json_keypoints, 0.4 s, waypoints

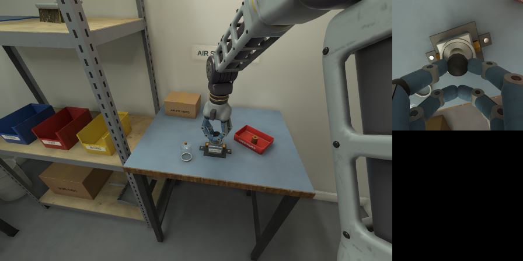R 827 215 93, 0 1 -100, -29 -96 -1, 20, tips 18 -18 146, 18 18 146, -18 5 142, -18 -6 142. Camera 325 204 505, 78 13 -61, 16 -99 0
{"arm": {"points": [826.6, 214.3, 213.1, 832.7, 234.5, 93.3, 821.1, 196.0, 92.9], "thumb": [18.2, -17.8, 146.2], "index": [18.4, 18.4, 146.2], "middle": [-18.4, 5.1, 142.0], "ring": [-18.4, -6.2, 141.9]}}

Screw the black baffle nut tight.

{"arm": {"points": [828.5, 217.8, 214.1, 835.2, 230.1, 94.3, 822.5, 208.0, 94.0], "thumb": [18.5, -1.7, 139.8], "index": [18.4, -6.7, 135.1], "middle": [-18.4, -5.0, 137.3], "ring": [-18.4, 4.0, 137.2]}}
